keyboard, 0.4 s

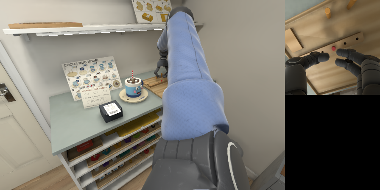R 189 489 1105, 1 100 0, 99 -1 16, 16, tips 0 -20 158, 15 19 160, -15 18 160. Base. Head -60 32. Camera 560, 0 53 85, 100 0 0

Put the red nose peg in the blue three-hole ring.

> d3 f17 w4 e1 l2
